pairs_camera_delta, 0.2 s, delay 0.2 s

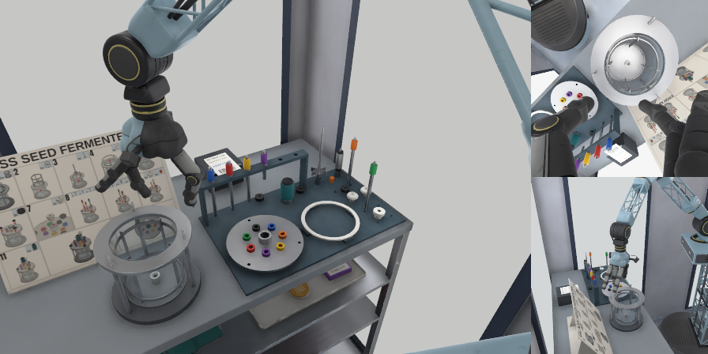R -206 31 740, -2 81 58, -97 -16 19, 76, tips 0 -56 176, 30 123 158, 0 44 178, -30 125 157. Camera 690, -1 -82 -58

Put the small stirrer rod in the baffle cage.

position x=+80 y=-54 z=+50 rotation rx=+0.0 ry=+0.3 rz=+0.3 grip=-31 thumb thumb_x=+0 thumb_y=+15 thumb_z=+0 index index_x=+0 index_y=+2 index_z=-2 middle middle_x=+0 middle_y=-19 middle_z=+0 ring ring_x=+0 ring_y=-1 ring_z=+1
